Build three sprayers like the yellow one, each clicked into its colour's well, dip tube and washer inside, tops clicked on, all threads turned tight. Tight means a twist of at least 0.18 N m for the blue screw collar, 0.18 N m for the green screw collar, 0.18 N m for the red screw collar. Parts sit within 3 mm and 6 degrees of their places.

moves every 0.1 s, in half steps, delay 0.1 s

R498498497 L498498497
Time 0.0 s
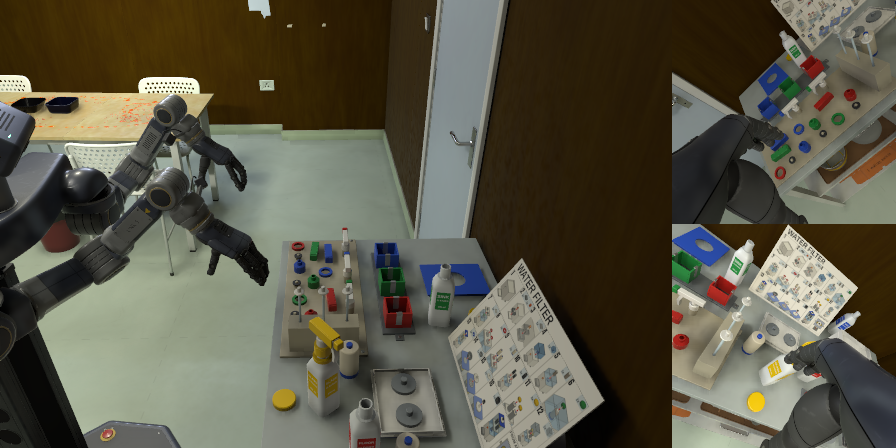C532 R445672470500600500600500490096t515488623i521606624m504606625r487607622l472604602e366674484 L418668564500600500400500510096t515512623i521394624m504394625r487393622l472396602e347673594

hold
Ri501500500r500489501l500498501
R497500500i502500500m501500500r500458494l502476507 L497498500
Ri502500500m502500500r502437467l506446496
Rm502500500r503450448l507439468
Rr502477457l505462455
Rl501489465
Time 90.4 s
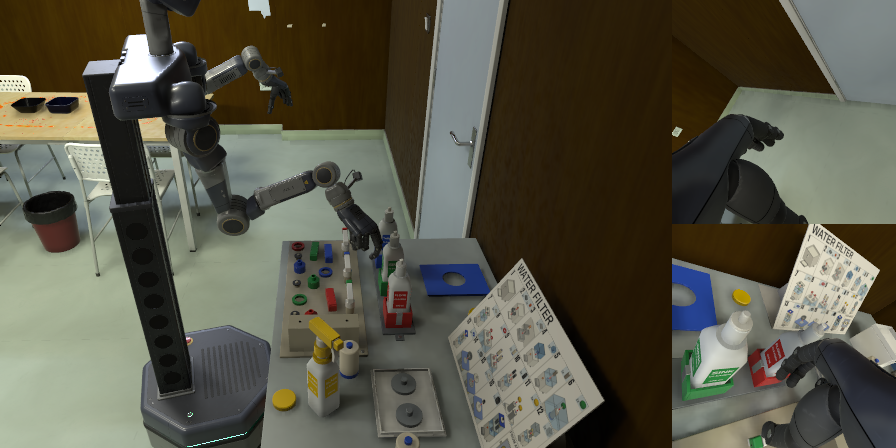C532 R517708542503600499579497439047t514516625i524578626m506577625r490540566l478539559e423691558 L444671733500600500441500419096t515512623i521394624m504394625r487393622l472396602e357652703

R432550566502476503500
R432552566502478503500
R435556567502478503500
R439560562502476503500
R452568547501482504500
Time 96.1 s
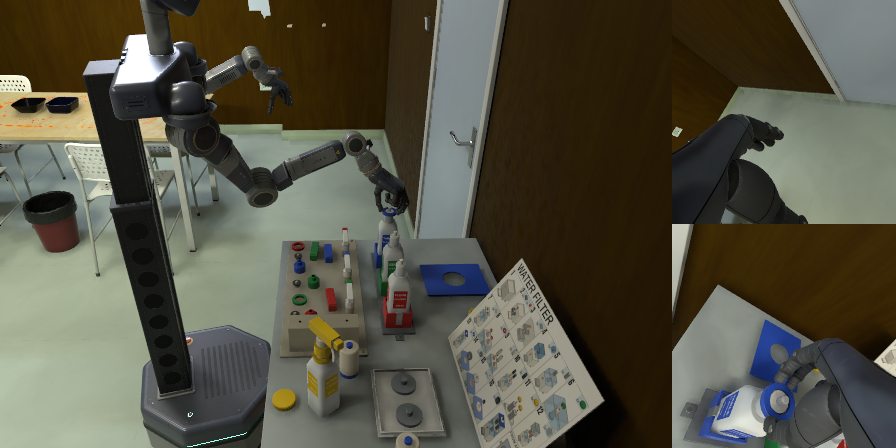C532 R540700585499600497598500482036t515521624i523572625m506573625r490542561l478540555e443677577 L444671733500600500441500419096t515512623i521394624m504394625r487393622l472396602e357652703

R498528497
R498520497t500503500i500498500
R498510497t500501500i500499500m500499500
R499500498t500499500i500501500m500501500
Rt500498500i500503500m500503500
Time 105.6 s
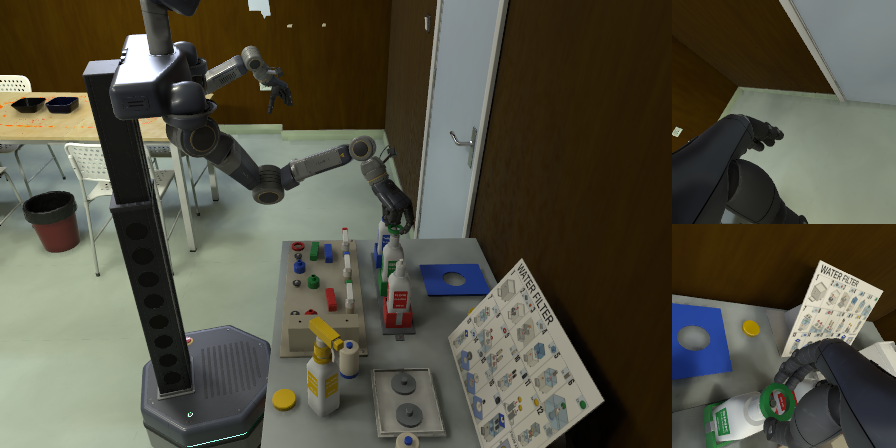C532 R541694551501600500576499435037t515520624i524571625m506572625r490542560l479540555e449674575 L444671733500600500441500419096t515512623i521394624m504394625r487393622l472396602e357652702

R496536498
R499534498
R499532498
R498526497
R498520497t500504500i500499500m500498500
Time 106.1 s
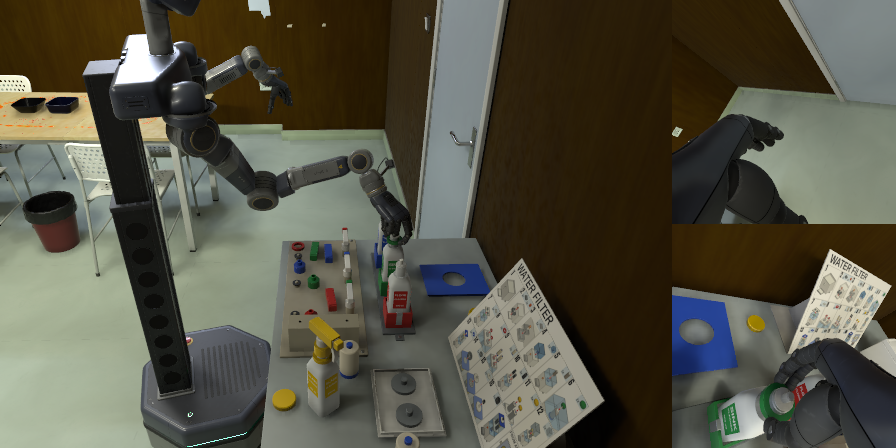C532 R541703551502600500576499435037t515520624i524571625m506572625r490542560l479540555e445678573 L444671733500600500441500419096t515512623i521394624m504394625r487393622l472396602e357652702

Rt500501500m500499500
Rt500499500i500501500m500501500
Rt500498500i500502500m500502500
Rt500497500i500504500m500503500
Rt500496500i500504500m500504500
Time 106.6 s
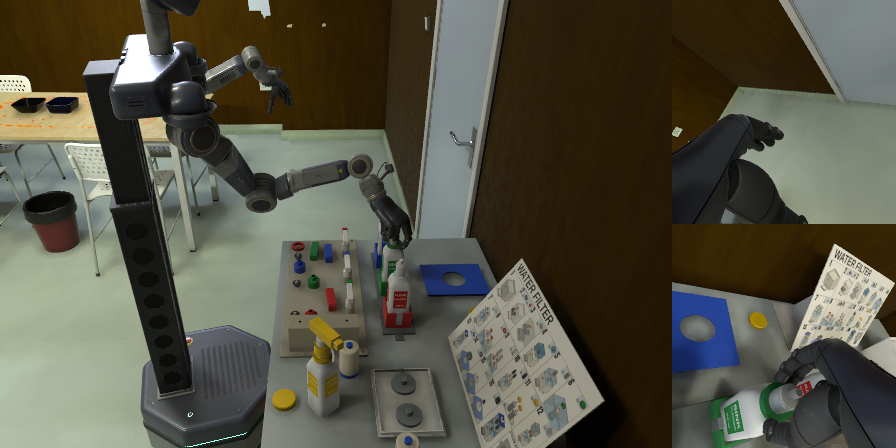C532 R541706551502600500576499435040t515518624i524573626m506574626r490542560l479540555e444679572 L444671733500600500441500419096t515512623i521394624m504394625r487393622l472396602e357652702

Rt500498500i500504500m500504500r500499502l500500501
Rr500500502l500499503
R499494498r500500502l501498503
R499476498r500500502l501499503
R499456498l500500502e513484515
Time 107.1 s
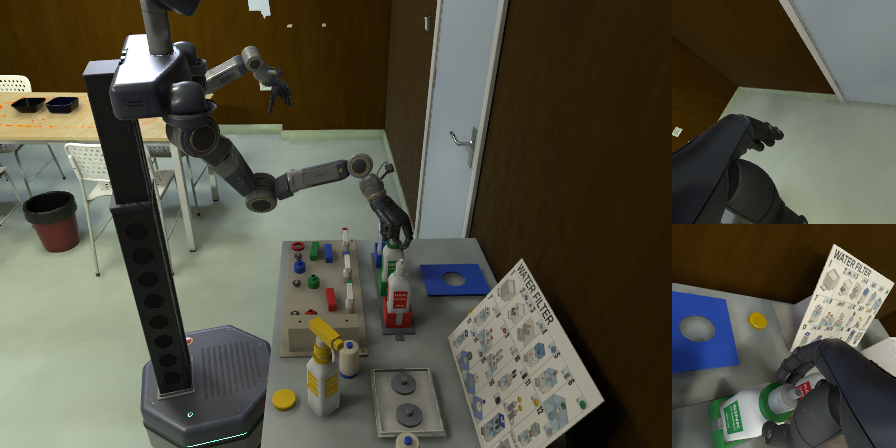C532 R541705551502600500576499435047t515516624i524578626m506578626r490541563l479539557e444679572 L444671733500600500441500419096t515512623i521394624m504394625r487393622l472396602e357652702

R499446498r500500502e517480517
R497446500500498500500l500500501e518480514
R491448501500486500500r500499502
R481456508500474500500
R460480524500468500500
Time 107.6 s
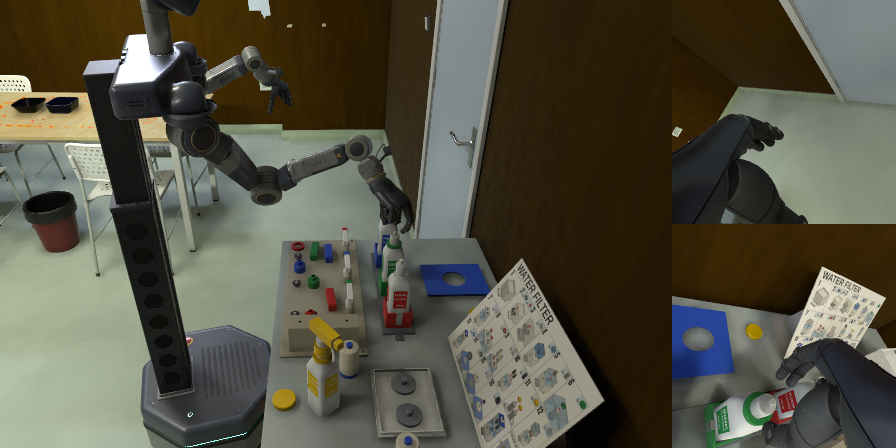C532 R540691552502600500581498441047t515516624i524578626m506578626r490541565l479539559e448675575 L444671733500600500441500419096t515512623i521394624m504394625r487393622l472396602e357652703

R442506539500466500500
R428526550501462502500
R419536556500458503500
R416540558498458501500
R415540559500458500500
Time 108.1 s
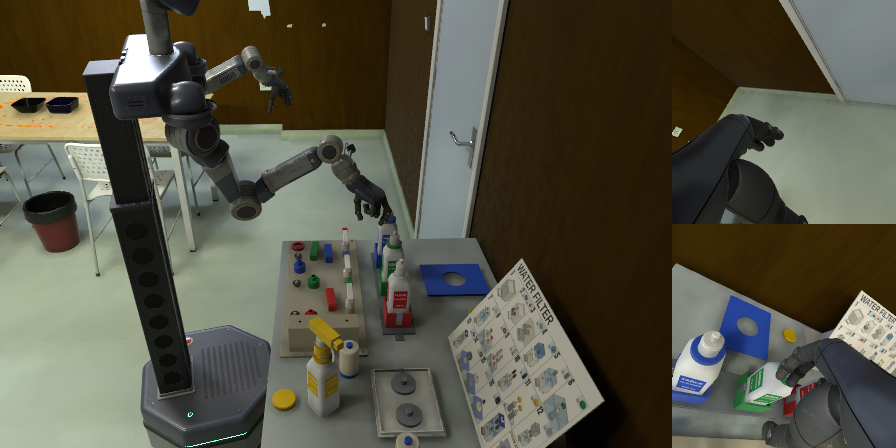C532 R522695564501600500596498473047t515516624i524578626m506578626r490540566l479539559e432684571 L444671733500600500441500419096t515512623i521394624m504394625r487393622l472396602e357652703

R415540559501458502500
R415540559501458502500
R415540559501458502500
R416540561501458502500
R417540560501458502500
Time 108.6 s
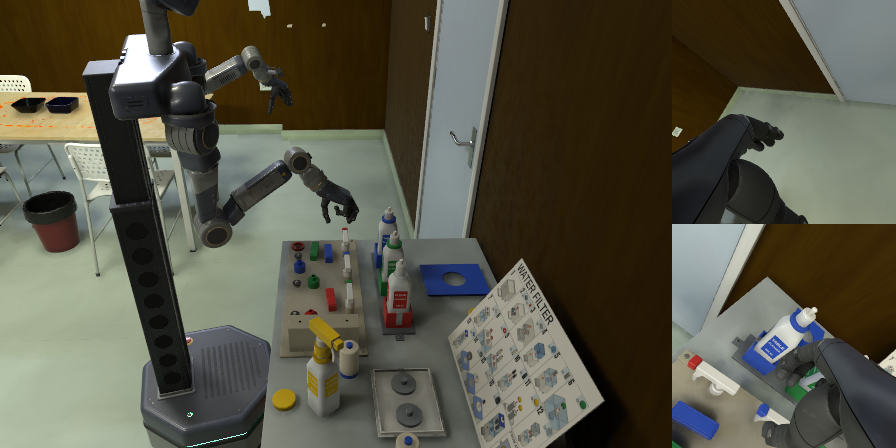C532 R498706581502600499599498513047t515516624i524578626m506578626r490540566l479539559e413694550 L444671733500600500441500419096t515512623i521394624m504394625r487393622l472396602e357652703

R416540558501456502500
R415542559500456503500
R416546558501458502500
R425558554501458502500
R436570544501460502500
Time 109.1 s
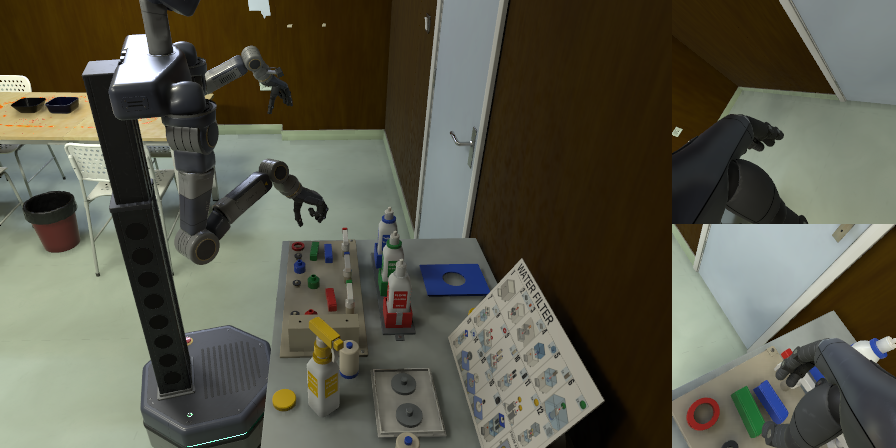C532 R476718598501600500586499552047t515516624i524578626m506578626r490540566l479539559e407693528 L444671733500600500441500419096t515512623i521394624m504394625r487393622l472396602e357652703

R453578531501476502500e505492462
R471580518501492502500e507494473
R486568508
R494550502
R497526500
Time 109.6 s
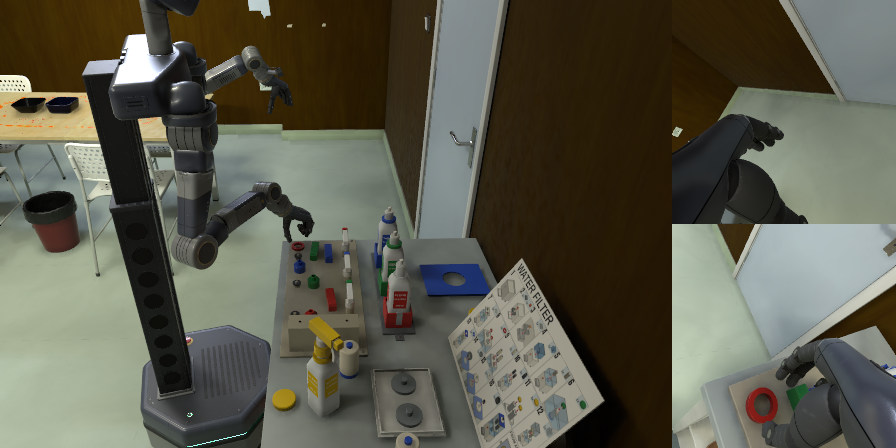C532 R467738604500600500577501564047t515516624i524578626m506578626r490540566l479539559e407692520 L444671733500600500441500419096t515512623i521394624m504394625r487393622l472396602e357652703

hold
hold
hold
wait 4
R500512497
R502526499t500504500i500495500m500495500
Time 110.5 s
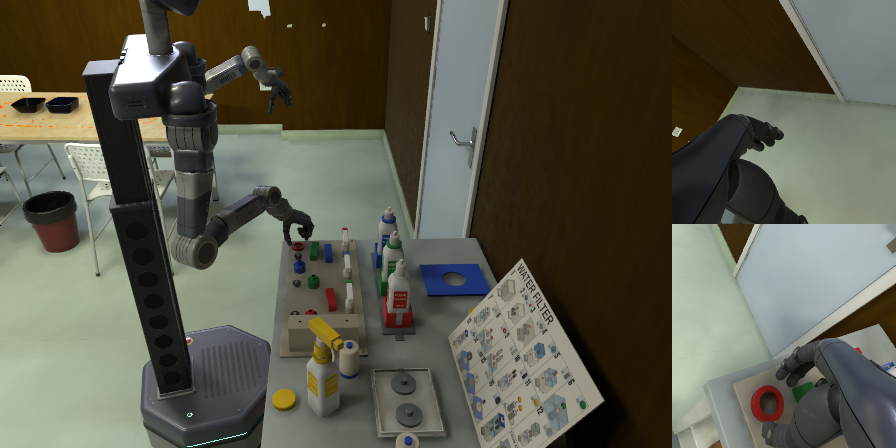C532 R467740604500600500577500564047t515516624i524578626m506578626r490540566l479539559e407692519 L444671733500600500441500419096t515512623i521394624m504394625r487393622l472396602e357652703

R499528498t500505500m500494500
R499522498t500505500i500494500m500494500
R499512498t500505500i500494500m500494500
R499504498t500501500i500499500m500499500
Rt501506499i500499499m500498499r500500499l500500499
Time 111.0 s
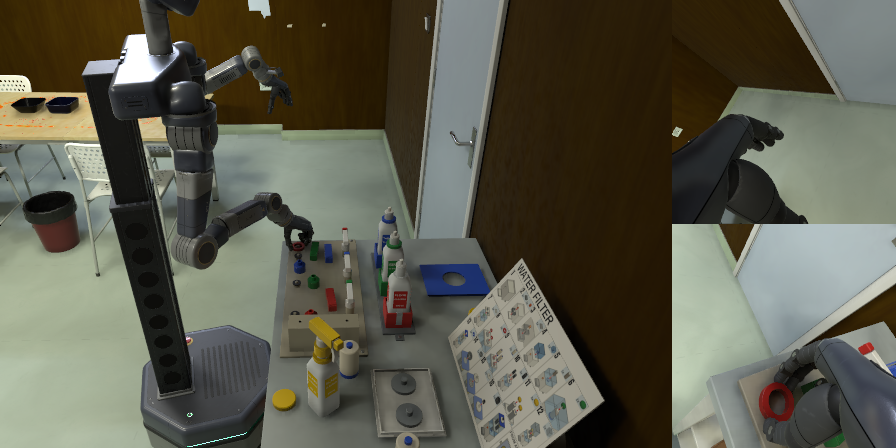C532 R467745605500600500577500564037t514519625i524571626m506572626r490540566l479539559e407692519 L444671733500600500441500419096t515512623i521394624m504394625r487393622l472396602e357652703

Rt501507499i499499499m500498499r500500497l501500497
Ri499497499m500496499
Rr500500497l501500497
Rr500500497
hold
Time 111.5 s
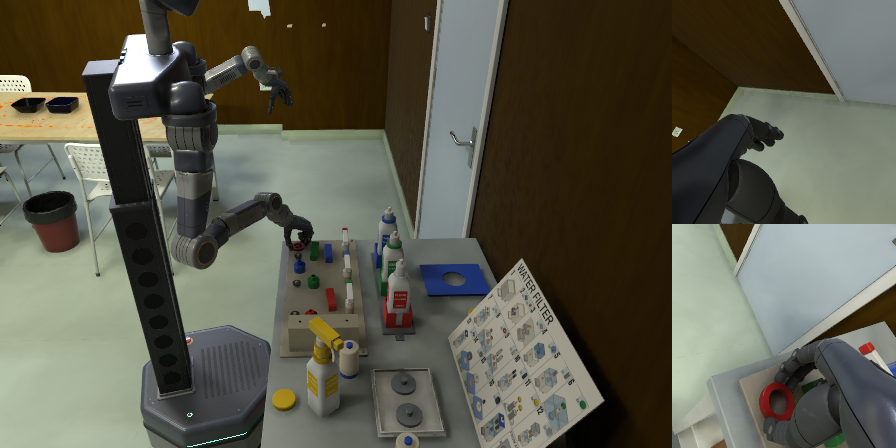C532 R467746604500600500577500564037t515520624i523572625m506571625r491540562l479539556e407692520 L444671733500600500441500419096t515512623i521394624m504394625r487393622l472396602e357652703

R498500497t501507499i500497500r499501498l500501498
R499486496
R501470494
R511450485t500505499m500497499r500501499
R522438469r500501500
R538442450500502500500l500500501
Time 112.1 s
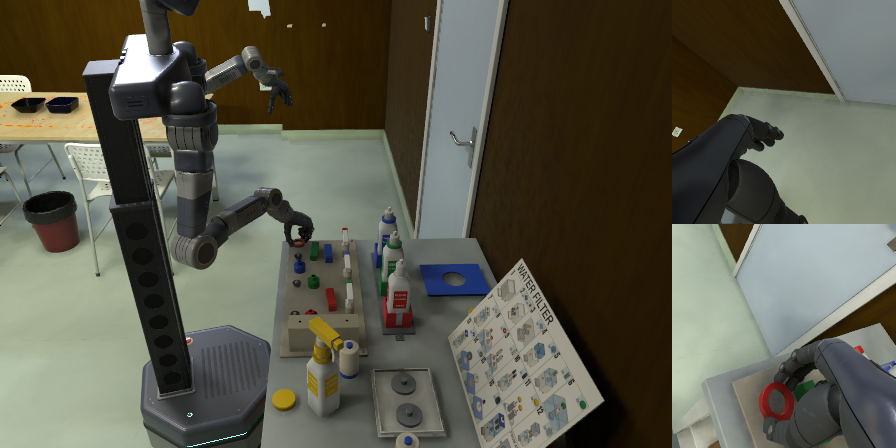C532 R468740603500600500577500564036t515520624i524571625m506572625r490541560l479540554e407692519 L444671733500600500441500419096t515512623i521394624m504394625r487393622l472396602e357652703

R554452434i500498500
R560456427
R561456424499502498500e496506518
R561456424e500508534
R560456427500502500500t500507499e505512561
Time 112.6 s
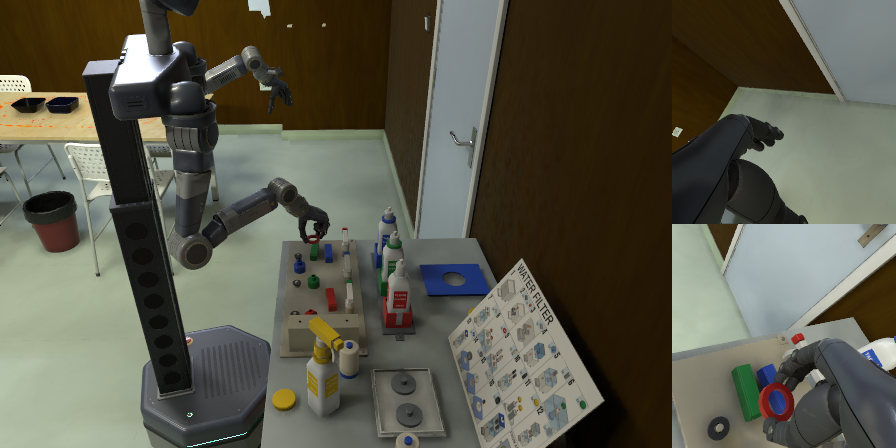C532 R482726586500600500578500562037t515520624i524571626m506571625r490542560l478540555e404692521 L444671733500600500441500419096t515512623i521394624m504394625r487393622l472396602e357652703

R562454425t500506499
R561456424500502500500t500507499
R561458424i499497499l500500499
R561458424497502500500r500500499
R562456425t501507499
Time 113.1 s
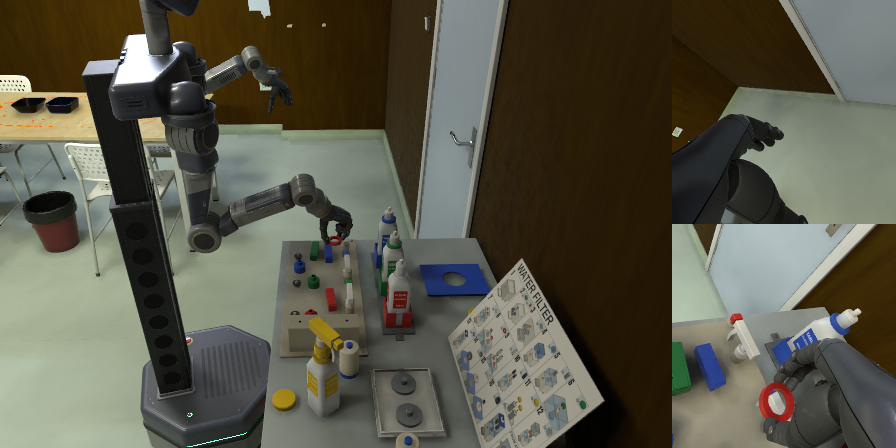C532 R499714566500600501579500561036t515520624i524571626m506572625r490542560l478540555e411694548 L444671733500600500441500419096t515512623i521394624m504394625r487393622l472396602e357652703

R562456425499502498500
R561456424499502498500
R560456422
R561454421
R563454423499502498500e601448483
